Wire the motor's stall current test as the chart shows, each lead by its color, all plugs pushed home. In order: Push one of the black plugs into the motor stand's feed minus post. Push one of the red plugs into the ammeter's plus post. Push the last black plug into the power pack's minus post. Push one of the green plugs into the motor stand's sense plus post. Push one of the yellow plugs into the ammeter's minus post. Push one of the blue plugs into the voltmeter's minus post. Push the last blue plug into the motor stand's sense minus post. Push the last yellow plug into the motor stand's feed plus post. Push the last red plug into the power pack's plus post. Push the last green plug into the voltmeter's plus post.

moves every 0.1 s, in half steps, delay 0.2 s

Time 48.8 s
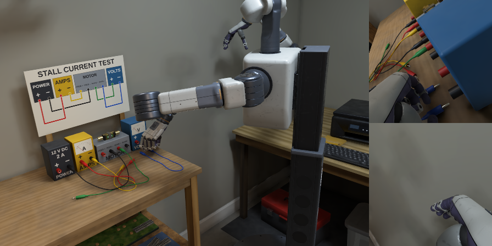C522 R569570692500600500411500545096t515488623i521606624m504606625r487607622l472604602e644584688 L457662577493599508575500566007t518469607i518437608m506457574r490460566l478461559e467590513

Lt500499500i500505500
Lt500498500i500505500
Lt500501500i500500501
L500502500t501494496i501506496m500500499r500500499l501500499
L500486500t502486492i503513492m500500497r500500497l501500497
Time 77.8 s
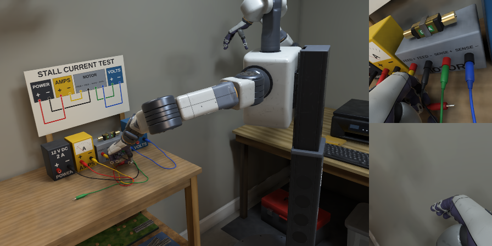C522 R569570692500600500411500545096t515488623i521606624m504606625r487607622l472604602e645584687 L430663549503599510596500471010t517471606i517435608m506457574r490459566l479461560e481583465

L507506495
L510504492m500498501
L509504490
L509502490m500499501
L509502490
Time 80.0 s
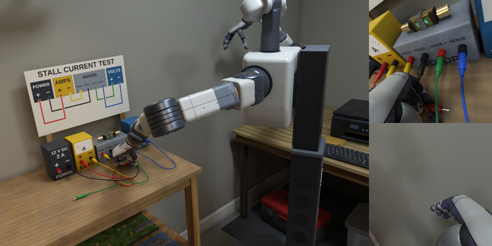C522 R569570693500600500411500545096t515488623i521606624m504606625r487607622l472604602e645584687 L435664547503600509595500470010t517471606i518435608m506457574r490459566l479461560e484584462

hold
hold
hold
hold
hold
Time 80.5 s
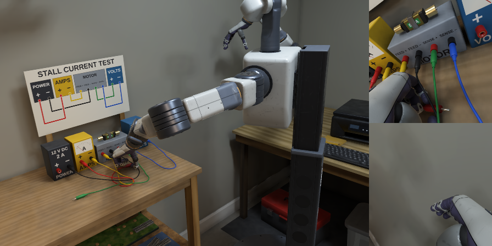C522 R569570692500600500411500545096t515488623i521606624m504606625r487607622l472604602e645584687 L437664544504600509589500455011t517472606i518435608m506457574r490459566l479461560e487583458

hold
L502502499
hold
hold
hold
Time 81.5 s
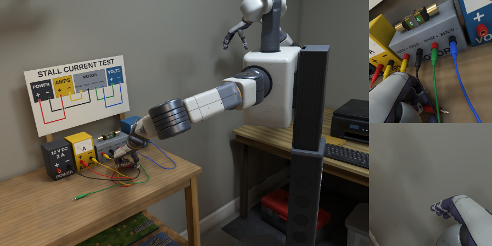C522 R569570692500600500411500545096t515488623i521606624m504606625r487607622l472604602e645584687 L438664543504600509591500458011t517472606i518435608m506457574r490459566l479461560e488583457

L503500497
hold
Lt500500501
hold
L500500500500508500500
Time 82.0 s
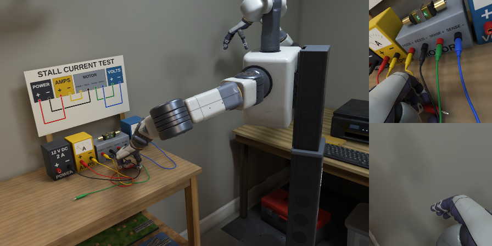C522 R569570692500600500411500545096t515488623i521606624m504606625r487607622l472604602e645584687 L440664541503600509594500466011t517472606i518435608m506457574r490459566l479461560e488583456

L496500501500524500500
L494500500500538500500
L494498500500542500500
L494498500500542500500
L494498502500542500500
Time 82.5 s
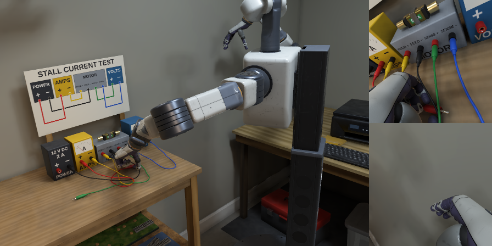C522 R569570692500600500411500545096t515488623i521606624m504606625r487607622l472604602e645584687 L439664541505600508587500450011t517471607i518435608m506457574r490459566l479461560e489582455

L494500502500534500500
L496498501500520500500t500500499
hold
hold
hold
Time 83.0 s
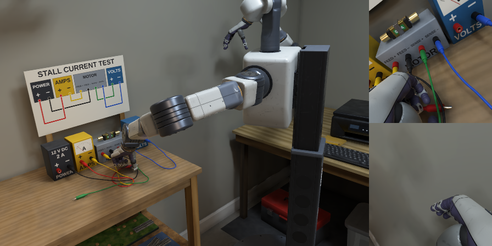C522 R569570692500600500411500545096t515488623i521606624m504606625r487607622l472604602e645584687 L438664541507599507572500430011t517471607i518435608m506457574r490459566l479461560e489580456

L501504502501500502500t500495500i500505500
L499508504
L499508504i501505500
L501508502i501505500
Lt500499500i500505500
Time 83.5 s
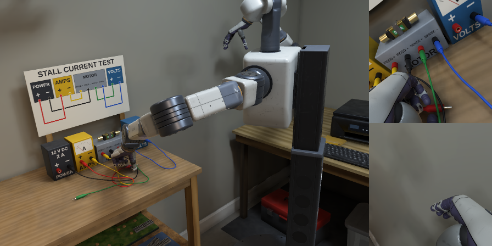C522 R569570692500600500411500545096t515488623i521606624m504606625r487607622l472604602e645584687 L438664541507599507571500430006t517468606i518438608m506457574r490459566l479461560e489581456

Lt500503500i500501500
Lt501493497i501508496m500500499r500500499l500499499
Lt502485492i503515491m500500497r500500497l500500497
Lt503479489i504519488m500500497l501500497
Lm500500497r500500497l501500497
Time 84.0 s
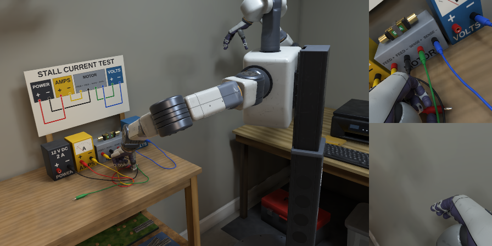C522 R569570692500600500411500545096t515488623i521606624m504606625r487607622l472604602e645584687 L438665542506600508571501430002t517467605i518442607m506457574r490459566l479461559e488581456

Lm500500497r500500497l501499497
Lt502482490m500500497r500500497
Li504518489m500500497r500500497l500500498
L496502495500494500500i504519488m500500497r500500497l500500498
L490498484500486500500
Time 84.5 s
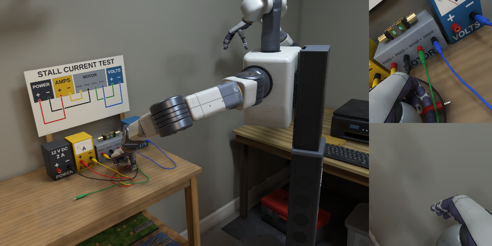C522 R569570692500600500411500545096t515488623i521606624m504606625r487607622l472604602e645584687 L438665542506600508571501430000t518463604i519444607m506457568r490459561l479460555e488581456

L486496479499474498500t502481489m500500497r500499498l500499498
L486496479499466498500e506498492
L488494483500462500500
L488494485498460501500m500499499r499499499l500499499
L489496487498460501500
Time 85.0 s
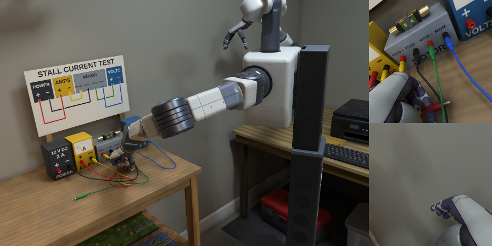C522 R569570692500600500411500545096t515488623i521606624m504606625r487607622l472604602e645584687 L436664539506599509581500441000t518463605i519444607m506457564r490459557l479460552e490581455

L489496487500460500500
L489496487500460500500m500499500r500499499
L490496489500462500500
L490494491500462500500
L491494493500460500500
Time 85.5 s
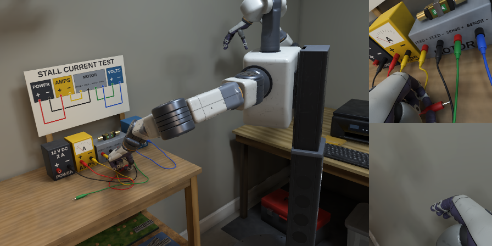C522 R569570692500600500411500545096t515488623i521606624m504606625r487607622l472604602e645584687 L433663535502600510597500474000t518463605i519444608m506455563r490458556l478459551e489583455

L492488494500460500500
L495486498500460500500e481492519
L497484499500460500500
L497482499500460500500
L496482499500462500500
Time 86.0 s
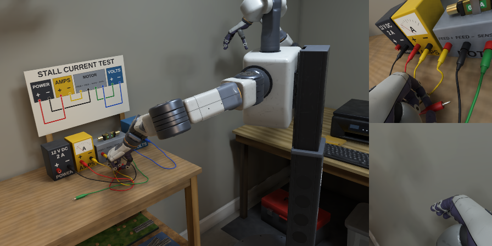C522 R569570692500600500411500545096t515488623i521606624m504606625r487607622l472604602e645584687 L431661534499599510600500504000t518463605i519444608m506455563r490457556l478459551e487583458

L496480499500462500500
L494472500500468500500
L494462500499480498500
L494464500
L496480499500498500500
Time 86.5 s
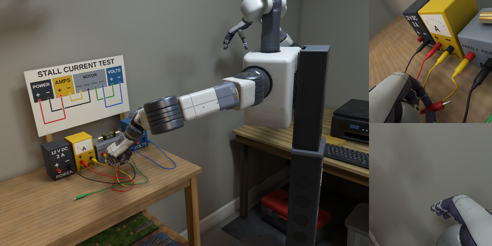C522 R569570692500600500411500545096t515488623i521606624m504606625r487607622l472604602e645584687 L430656533496599510593500536000t518463605i519444608m506455563r490457556l478459551e483582463

hold
hold
hold
L485492493499498498500
L467482484499494498500
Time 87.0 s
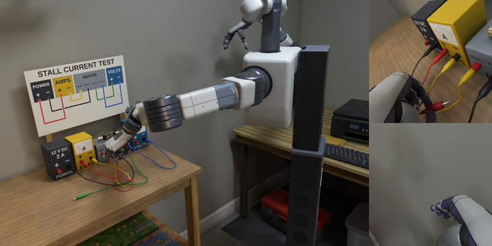C522 R569570692500600500411500545096t515488623i521606624m504606625r487607622l472604602e645584687 L429651533496599510592500539000t518463605i519444608m506455563r490457556l478459551e483581463

L444476473501488497500
L430478465503480497500e493486511
L420486458502472495500
L417494457502468493500
L415500458504466492500
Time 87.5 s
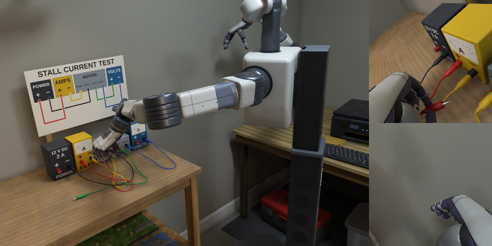C522 R569570692500600500411500545096t515488623i521606624m504606625r487607622l472604602e645584687 L417647528497599510587497548000t518463605i519444608m506455563r490457556l478459551e482579464

L415500458504466494500
L417500457504470494500
L417502457502472495500
L420514460501480496500
L428528470499488498500
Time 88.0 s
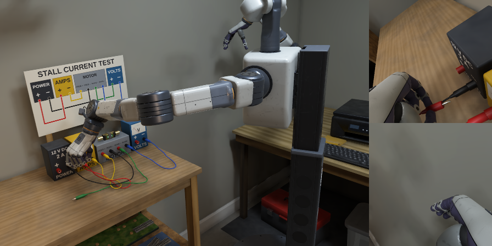C522 R569570692500600500411500545096t515488623i521606624m504606625r487607622l472604602e645584687 L397647517501599513571490570000t518463605i519444608m506455563r490457556l478459551e477579473

L452540485e484516544
L476542498501498502500
L492528503
L498514501
hold
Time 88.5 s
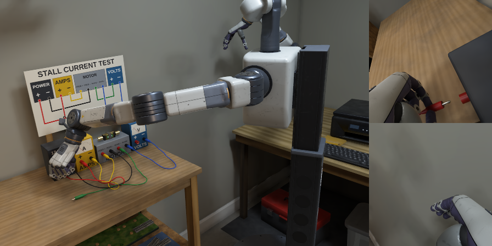C522 R569570692500600500411500545096t515488623i521606624m504606625r487607622l472604602e645584687 L384655513501599514565489575000t518463605i519444608m506455563r490457556l478459551e471584485

hold
hold
L495498510
L490498519497498499500
L487500524
L486500520499496498500
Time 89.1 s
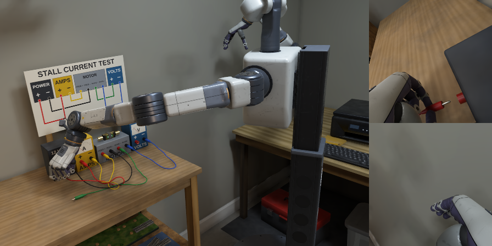C522 R569570692500600500411500545096t515488623i521606624m504606625r487607622l472604602e645584687 L383655515501599513565489575000t518463605i519444608m506455563r490457556l478459551e470584487

L488500519500494500500
L488498521500492500500
L487498524501490502500
L485498529501490502500
L485500529500490500500
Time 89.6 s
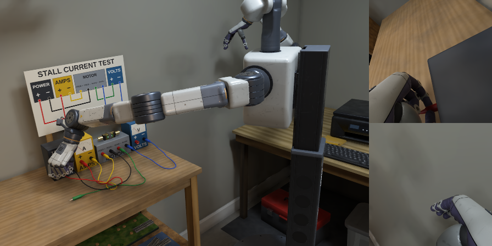C522 R569570692500600500411500545096t515488623i521606624m504606625r487607622l472604602e645584687 L381655518501599513560489579000t517463605i518443608m506455563r490457556l478459551e468586495

L486498533500490500500
L486498533500490500500
L487498534501492502500
hold
hold
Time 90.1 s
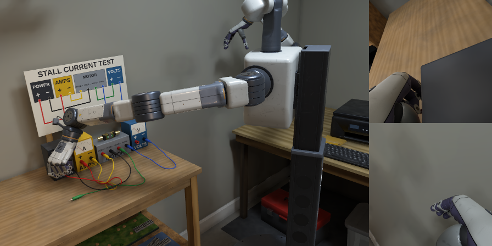C522 R570570691500600500411500545096t515488623i521606624m504606625r487607622l472604602e645584687 L379655520499599512552490585000t512462604i518443608m506455563r490457556l478459551e467587502

hold
L498498511t506487493i503516490
L500500500t502495498i501506497
L501500497t500501500i500499500
L501496502499502498500t499503500i499497500
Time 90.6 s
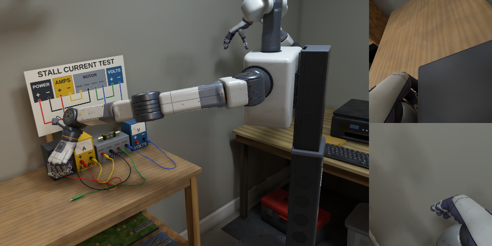C522 R570570692500600500411500545096t515488623i521606624m504606625r487607622l472604602e645584687 L379655520499599513551490585000t512461604i519443608m506455563r490457556l478459551e467587503

L501488502t500505501i500496499
L501476497t503510501i499493499m500501505r500500503l500500503
L509456488500496500500t504507502i499493498m500502507r500501504l500501503
L517442477498490501500t504504501i499497500m500501507r500502507l501502506e508460461
L529452462496480501500t503501500m500500506r500501504l500501503
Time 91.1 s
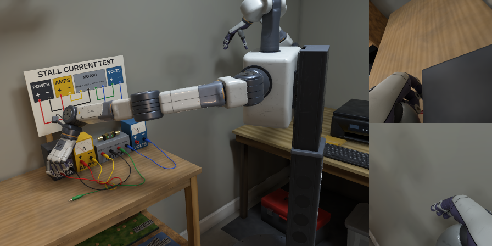C522 R569570693500600500411500545096t515488623i521606624m504606625r487607622l472604602e645584687 L380651520499599513552489585010t514471606i517434608m506457568r490458559l478459553e467585499

L540474452496470501500t502500500r500499503
L543494449496462501500i500501500r500500502l500500502
L538498451494462502500m500500501r500500502
L537500453494462502500
L537500455494462502500r500501501l500500502
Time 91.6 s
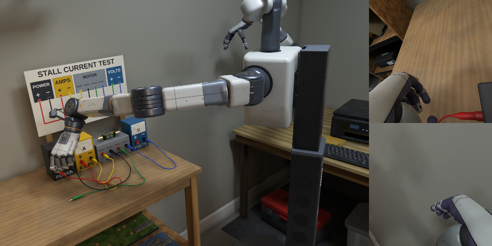C522 R569570692500600500411500545096t515488623i521606624m504606625r487607622l472604602e645584687 L387644510495599510532492594011t517471606i517434608m506457573r490459564l478460557e470580490

L535500456494462502500r500501501
L535502456494462502500r500501501l501500501
L538508453496460501500
Re498500501 L538520453496462501500e507504483
L528546465496470499500
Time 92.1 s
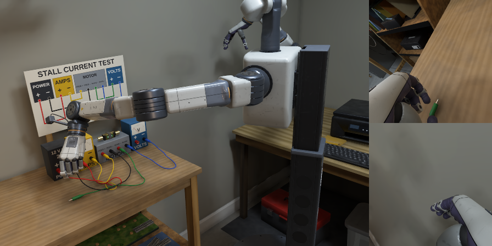C522 R569570692500600500411500545096t515488623i521606624m504606625r487607622l472604602e645583687 L396645498491600502500498600011t517471606i517434608m506457574r490460566l479460559e472580484

L518572479496478499500
L508578493
L501564497
L500534500
L500512500
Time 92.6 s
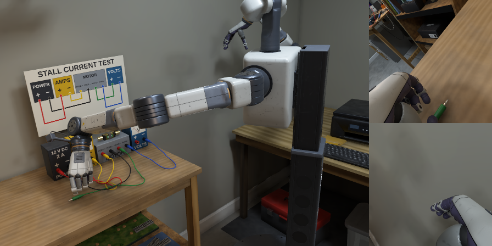C522 R569570692500600500411500545096t515488623i521606624m504606625r487607622l472604602e645584687 L401658492490600498481500598011t517471606i517434608m506457574r490460566l479460559e472585483

hold
hold
hold
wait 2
L500498500
hold
